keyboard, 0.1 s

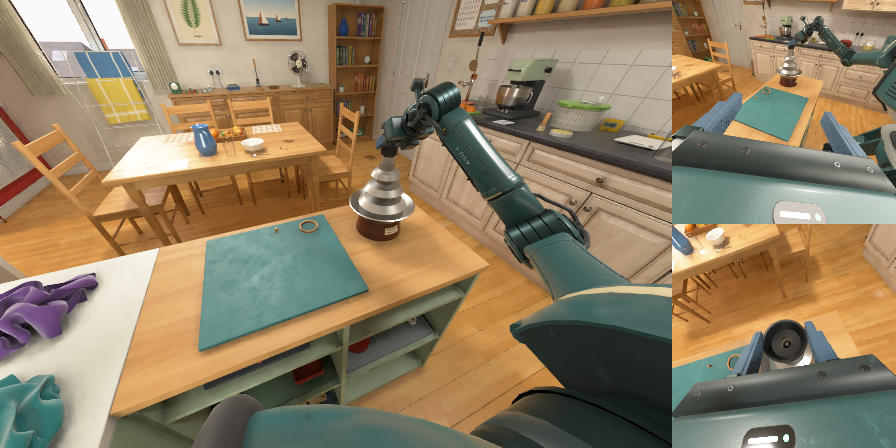R 151 210 638, -21 61 77, 96 -1 27, 56. L -459 155 89, 69 17 70, 68 17 -71, 110. Base. Head -22 38. Camera 512, 0 62 79, 100 0 0

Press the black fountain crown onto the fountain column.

R> a1 f2 x9
